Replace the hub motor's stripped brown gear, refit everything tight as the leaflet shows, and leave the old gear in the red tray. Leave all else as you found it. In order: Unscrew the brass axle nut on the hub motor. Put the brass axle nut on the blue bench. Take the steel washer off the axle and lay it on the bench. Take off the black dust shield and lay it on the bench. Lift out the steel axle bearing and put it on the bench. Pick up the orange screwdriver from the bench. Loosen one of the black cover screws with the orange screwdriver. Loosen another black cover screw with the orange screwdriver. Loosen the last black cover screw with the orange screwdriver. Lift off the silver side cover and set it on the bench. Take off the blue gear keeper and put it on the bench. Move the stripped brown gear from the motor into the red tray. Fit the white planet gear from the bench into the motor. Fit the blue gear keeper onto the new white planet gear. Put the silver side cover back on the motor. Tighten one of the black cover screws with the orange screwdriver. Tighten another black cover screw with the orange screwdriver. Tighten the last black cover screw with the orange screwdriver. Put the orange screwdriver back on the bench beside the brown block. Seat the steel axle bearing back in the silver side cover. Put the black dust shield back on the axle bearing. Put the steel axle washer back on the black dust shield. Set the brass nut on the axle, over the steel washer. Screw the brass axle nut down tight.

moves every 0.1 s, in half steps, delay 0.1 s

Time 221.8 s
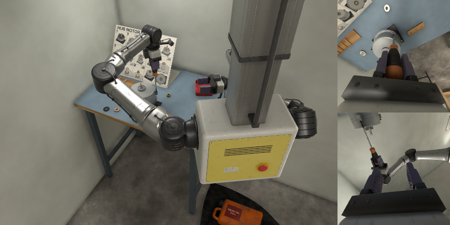C544 R528728536400500490510500400056e645753507 L474715560500600500512500401029e428680492

L498500496500624500500
L497500497500624500500e497504497
L496498499500624500500
L496498499501624501500
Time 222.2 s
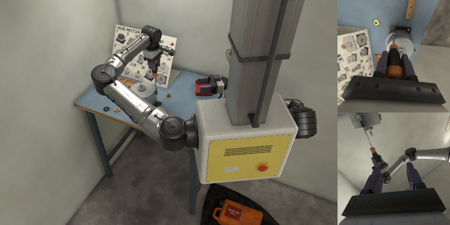C544 R529728536400500490510500400056e645753507 L474715559500600500429500429029e428681492

L496500499501622501500e497504497
L497500500500624500500
L497500500499624501500
L496500502500624500500
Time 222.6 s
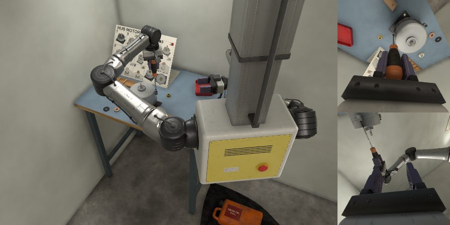C544 R528728536400500490510500400056e645753507 L473715558500600500402500522029e427683492

L497500503500624500500e499502499
L497500503500624500500
L497500503500624500500
L499500504500622500500
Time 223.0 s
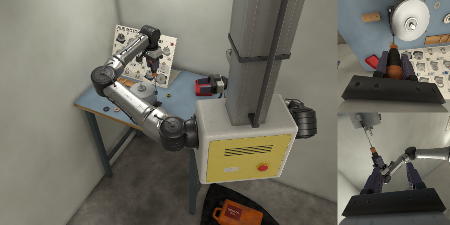C544 R529728536400500490510500400056e645753507 L472715559500600500447500585029e427684493

L502500504501622501500e501500501
L502500504501624501500
L500498503500626500500
L501498501500620500500
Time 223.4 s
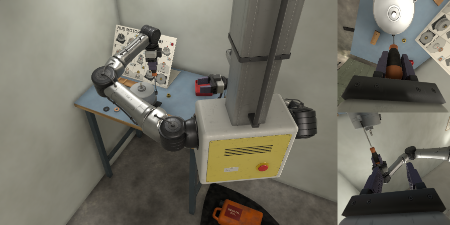C544 R529728536400500490510500400056e645753507 L472715560500600500532500595029e428685493

L503500503500602500500
L503502503500578500500e501500501
L501506501500544500500
L500510500500508500500
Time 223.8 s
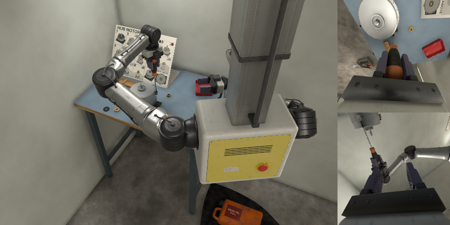C544 R529728536400500490510500400056e645753507 L473715560500600500584500554029e428686494

L499510499500454500500
L497504497500408500500
L497504497500384500500e495494493
L498504496500380500500
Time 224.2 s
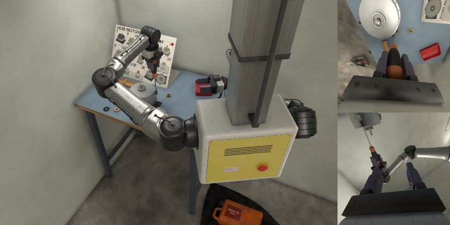C544 R528728536400500490510500400056e645753507 L472716560500600500557500582029e428686493

L500504497500378500500
L500504497500378500500
L500504497500380500500e497492494
L501504496500378500500
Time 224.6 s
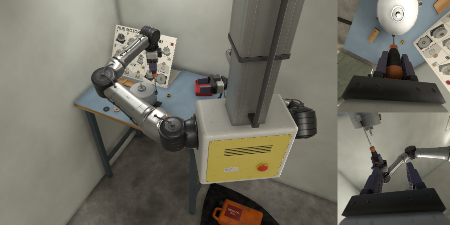C544 R528728536400500490510500400056e645753507 L472716559500600500474500597029e427685493

L503504497500378500500
L503504497500380500500
L503506497500380500500e500496500
L503506497500378500500
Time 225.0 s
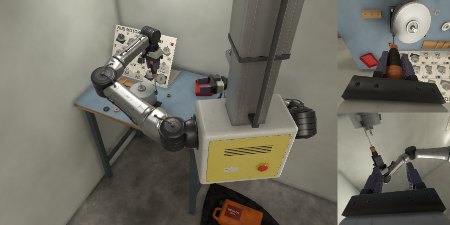C544 R528728536400500490510500400056e645753507 L473716559500600500406500533029e427684492

L503506500500378500500
L503506500500378500500e500490497
L504506501500378500500
L503506500500378500500
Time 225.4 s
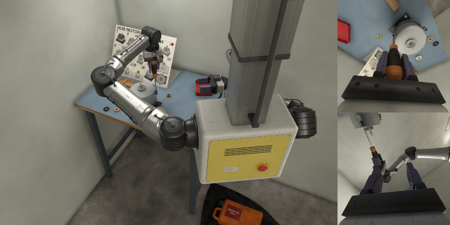C544 R528728536400500490510500400056e645753507 L473716559500600500409500459029e427682492

L503506503500378500500
L501506501500378500500e503494503
L500506503500378500500
L500506503500380500500
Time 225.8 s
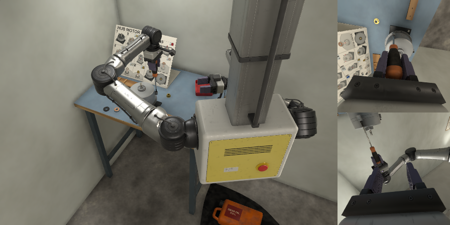C544 R528728536400500490510500400056e645753507 L474716559500600500473500404029e428681492

L500506503500380500500e501490499
L500506503500386503500
L500506503500426500500
L500506500500470500500
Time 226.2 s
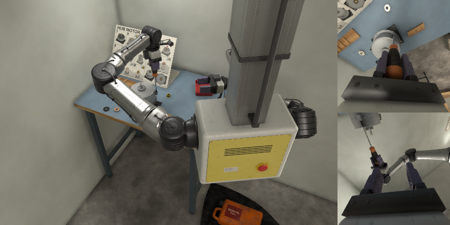C544 R528728536400500490510500400056e645753507 L474716560500600500551500414029e428679493

hold
hold
L500498500501502501500
L501492499500512500500
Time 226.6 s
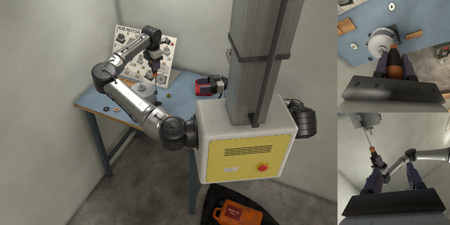C544 R528728536400500490510500400056e645753507 L474716560500600500555500417029e428679493

L501490499500552500500
L500494497500596500500
L500498497500618500500e497504497
L498500496500624500500
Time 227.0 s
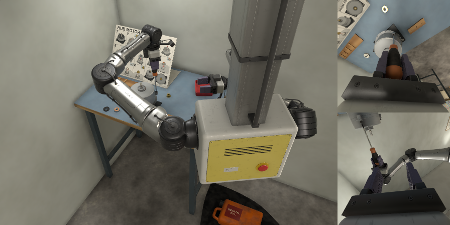C544 R529728536400500490510500400056e645753507 L474714559500600500500500400029e428680493

L498500496500624500500
L497502497500622500500e499508501
L497500497500622500500
L497498497500624500500
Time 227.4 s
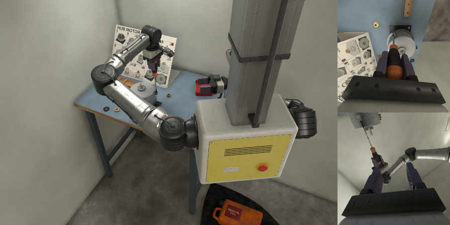C544 R529728536400500490510500400056e645753507 L474714559500600500422500437029e428682492

L497500500500624500500e499504499
L496500502500624500500
L496498502501624501500
L496500502501624501500
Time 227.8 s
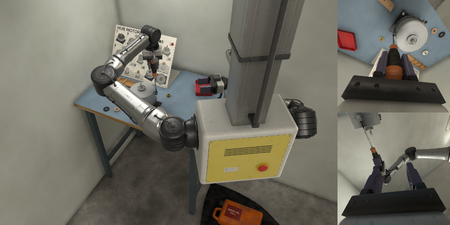C544 R529728536400500490510500400056e645753507 L473714559500600500402500522029e427683492

L496500502500624500500e499502499
L497500503500624500500
L499498504500624500500
L500500503500624500500
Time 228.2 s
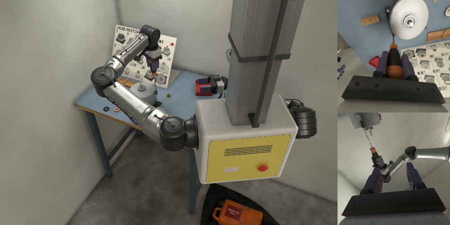C544 R528728536400500490510500400056e645753507 L472714559500600500456500590029e427685493

L500500503500624500500e501500501
L500500503501624501500
L502500504501624501500
L503500503500620500500
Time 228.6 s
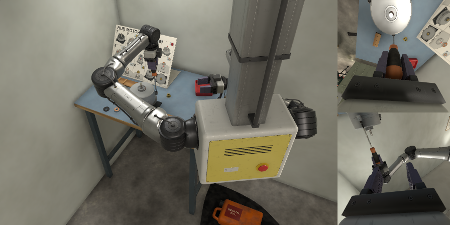C544 R528728536400500490510500400056e645753507 L472714560500600500543500590029e428686493

L503500503500602500500e501498501
L501500501500578500500
L501504501500544500500
L500512500500508500500
